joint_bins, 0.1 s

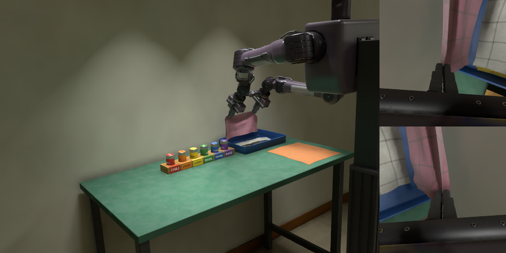R joints 33 6 -15 69 -13 -65 -62, 721 -168 998, 57 0 -82, 82 0 57, 2. L joints 82 3 -108 48 -47 -20 45, 722 22 998, 58 1 -82, -82 0 -58, 2. Torso joints 874. Base. Camera -789 1275 1412, 82 -53 -23, -55 -83 -6

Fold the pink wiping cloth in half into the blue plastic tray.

128 128 128 128 128 128 128 1 128 128 128 128 128 128 128 0 128 128 128 128
